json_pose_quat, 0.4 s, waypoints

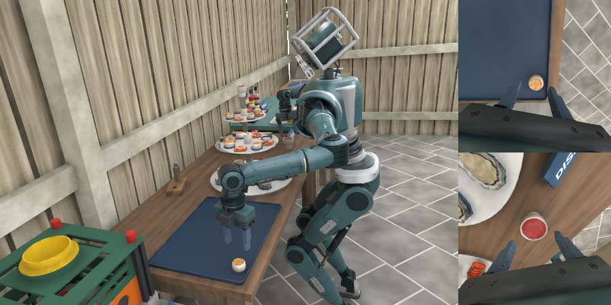R 275 -290 869, -12 13 -98, -71 -71 -1, 78. L 200 702 864, 1 -1 -100, -97 24 -1, 54. Base. Camera -141 1450 1446, 39 -86 -35, -92 -37 -10
{"right": {"position": [0.275, -0.290, 0.869], "rotation": [0.040, -0.921, 0.380, 0.081], "gripper": 0.078}, "left": {"position": [0.200, 0.702, 0.864], "rotation": [0.000, 0.616, -0.787, 0.006], "gripper": 0.054}, "base": [0.000, 0.000, 0.000]}

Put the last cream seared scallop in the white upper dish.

{"right": {"position": [0.275, -0.291, 0.870]}, "left": {"position": [0.199, 0.719, 0.841], "rotation": [-0.002, 0.607, -0.795, 0.004]}}
